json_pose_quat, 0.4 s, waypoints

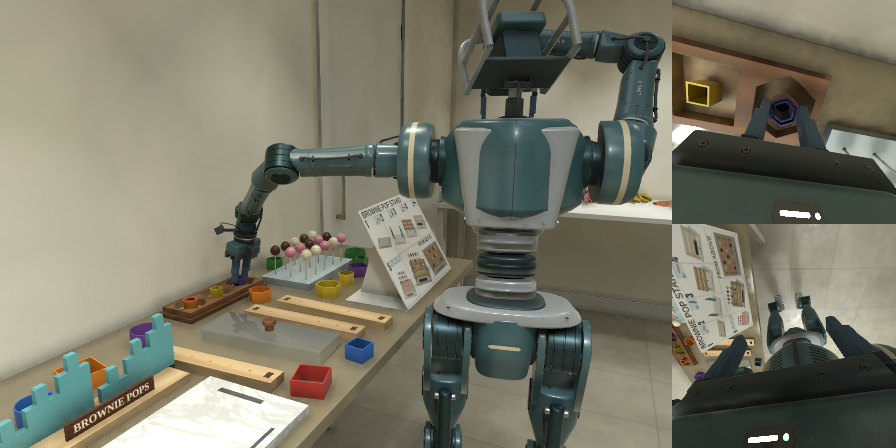R 288 2 501, 0 0 -100, 0 -100 0, 110. L 176 761 42, 4 21 -98, 97 -22 0, 36. Base. Camera -1171 66 527, 94 27 -21, 27 -96 -2
{"right": {"position": [0.288, 0.002, 0.501], "rotation": [0.001, -1.000, 0.000, 0.000], "gripper": 0.110}, "left": {"position": [0.176, 0.761, 0.042], "rotation": [0.067, -0.778, -0.620, -0.081], "gripper": 0.036}, "base": [0.000, 0.000, 0.000]}

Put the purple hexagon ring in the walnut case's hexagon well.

{"right": {"position": [0.288, 0.002, 0.502]}, "left": {"rotation": [0.063, -0.780, -0.617, -0.081], "gripper": 0.052}}
